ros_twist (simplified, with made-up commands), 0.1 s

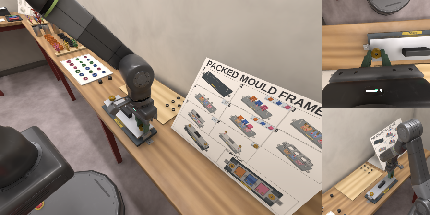R 417 -220 58, 0 0 -100, 11 99 0, 27. Camera 193 -479 482, 57 44 -69, 63 -78 2

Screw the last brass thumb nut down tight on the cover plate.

twist: {linear: {x: 0.001, y: -0.001, z: 0.007}, angular: {x: 0.00, y: 0.00, z: -0.04}}
gripper: {position: 0.042}
